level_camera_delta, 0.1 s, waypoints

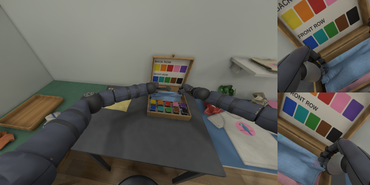R 327 500 548, -12 93 34, 8 -34 94, 0, tips 15 47 121, 23 53 125, 5 55 125, -10 44 56, -22 42 51. L 141 495 560, 21 95 24, -19 28 -94, 0, tips 18 -48 121, 19 -60 127, 3 -46 121, -10 -43 56, -22 -42 51. Base. Head 5 42. Camera 1371, 0 67 74, 100 0 0

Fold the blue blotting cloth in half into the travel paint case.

R500511513501500500500t501507497i499493497m500493496r500500499l500500500 L500512515502500499500t502477487i501522491m502505497r500500501l500500500 B500500500 E505500
